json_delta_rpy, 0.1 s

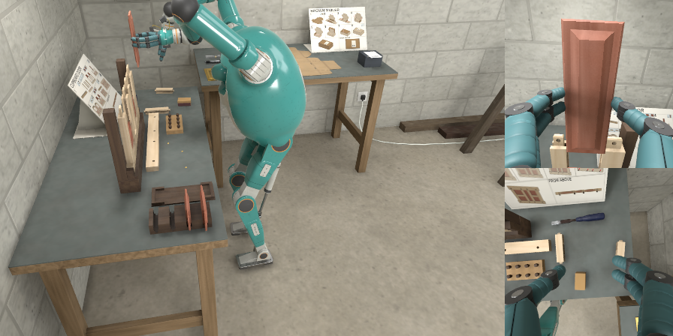R 404 -407 1022, 30 0 -95, -3 -100 -1, 68, tips 0 -43 145, 12 42 146, -12 42 146. L 485 -7 1228, 100 1 -1, 1 -100 0, 64, tips 0 40 145, 12 -41 146, -12 -40 146. Base. Camera 349 1640 1703, -17 -80 -57, -98 20 1

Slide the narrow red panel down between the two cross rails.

{"left": {"grip": 0.39}, "base": {"forward": 1.0, "left": 13.7, "turn_left": 0.0}}
